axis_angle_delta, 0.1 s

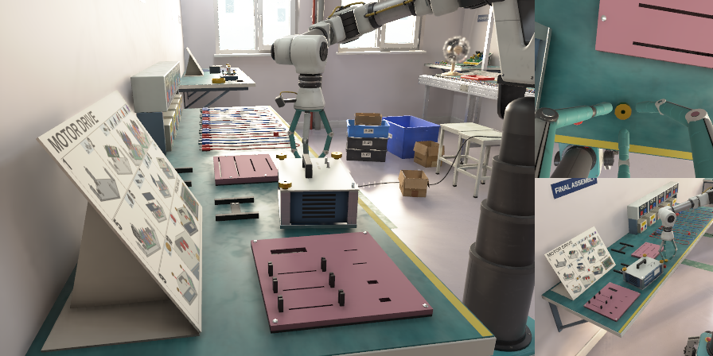R 456 -257 34, 0 0 -100, -50 -87 0, 38, tips 0 -25 200, 22 13 200, -22 13 199. Base. Camera 876 765 361, -27 -91 -32, -96 29 -1

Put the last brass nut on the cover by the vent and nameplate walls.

position: 0.0 0.1 -1.9; gripper: 3.8; thumb: 0.0 0.0 0.0; index: 0.0 0.0 0.0; middle: 0.0 0.0 0.0
base: 0.0 0.0 0.0
